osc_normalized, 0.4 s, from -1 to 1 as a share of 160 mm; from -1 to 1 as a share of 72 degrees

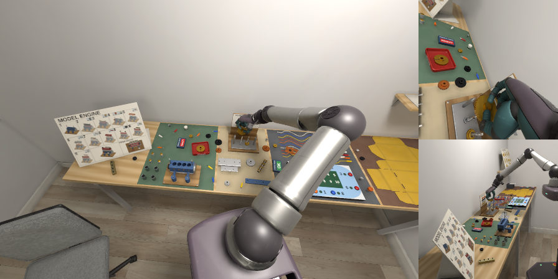R 600 -221 151, 2 1 -100, 90 44 2, 7, tips 18 32 106, 19 61 108, 7 45 62, -10 42 56, -22 42 51. Base. Camera 16 132 879, 61 -16 -78, -25 -97 0

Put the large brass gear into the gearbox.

[0.003, -0.021, -0.143, 0.004, -0.004, 0.000, 1.00, 0.000, 0.000, 0.000, 0.000, 0.000, 0.000, 0.000, 0.000, 0.000, 0.000, 0.000, 0.000, 0.000, 0.000, 0.000, 0.000, 0.000, 0.000]
